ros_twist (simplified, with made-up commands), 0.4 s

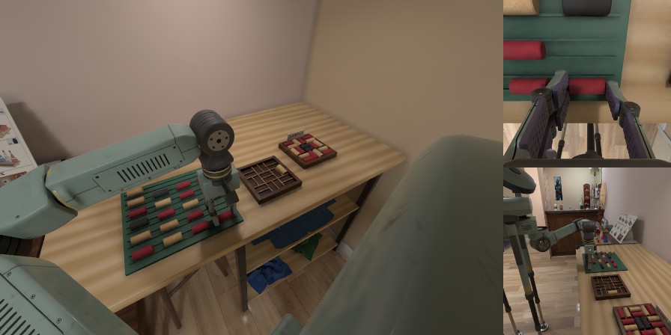R 503 -230 41, 0 0 -100, -26 -97 0, 44. Base. Camera 217 -59 474, 55 -53 -65, -70 -72 0

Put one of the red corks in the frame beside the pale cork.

twist: {linear: {x: 0.000, y: 0.000, z: 0.008}, angular: {x: 0.00, y: 0.00, z: 0.00}}
gripper: {position: 0.040}
cmd_vel: {linear: {x: 0.000, y: 0.000}, angular: {z: 0.000}}
